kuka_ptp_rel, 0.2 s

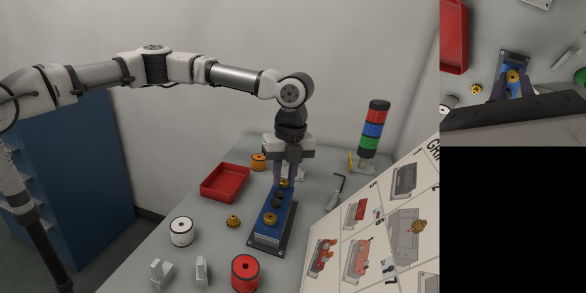R joints -41 95 97 83 84 84 -127, 824 -8 76, 0 0 -100, 100 -9 0, 25. Torso joints 627. Base. Camera 594 -459 409, 14 89 -44, 99 -17 -2

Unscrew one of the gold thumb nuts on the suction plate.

PTP_REL {A1 -0.10, A2 0.56, A3 0.62, A4 0.14, A5 -0.75, A6 -0.82, A7 -21.65}
GRIP(0.3)
